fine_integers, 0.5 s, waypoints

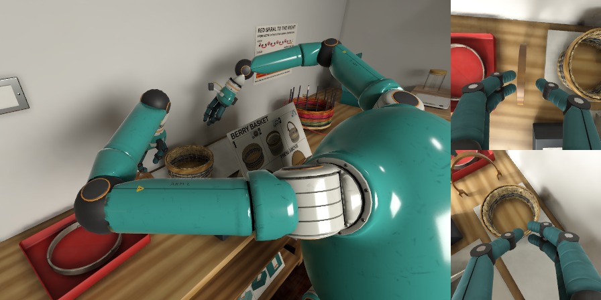R 632 -54 224, 33 48 -81, 87 -48 7, 6, tips 0 -12 145, 12 10 146, -12 10 147. L 583 244 183, 38 2 -92, 5 -100 1, 30, tips 0 24 146, 12 -23 147, -12 -23 147. Base. Camera -58 541 609, 62 -61 -50, -71 -71 0
63152,-5439,22442,-23766,-14362,-8138,551,0,-1219,14495,1151,1041,14640,-1151,1045,14650,58273,24442,18341,-30757,-822,-6085,2982,0,2411,14569,1152,-2295,14669,-1151,-2267,14669,0,0,0

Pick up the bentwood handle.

62237,-5889,26078,-19831,-18319,-9149,387,0,-1095,14556,1152,1020,14700,-1151,995,14716,58162,24960,18258,-30718,-648,-6113,2997,0,2371,14566,1152,-2238,14615,-1151,-2211,14663,5,-2,0
